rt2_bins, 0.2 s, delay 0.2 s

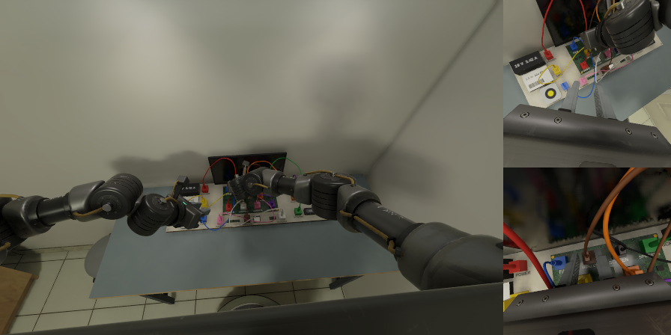R 628 -8 61, 58 -1 -81, -1 -100 0, 29. L 442 126 223, 45 -38 -81, -65 -76 0, 29. Base. Head -5 52. Camera 125 -6 827, 61 -5 -79, -9 -100 0

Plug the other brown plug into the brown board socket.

0 123 128 136 128 128 128 188 128 128 128 128 128 128 188 128 128 128 128 128
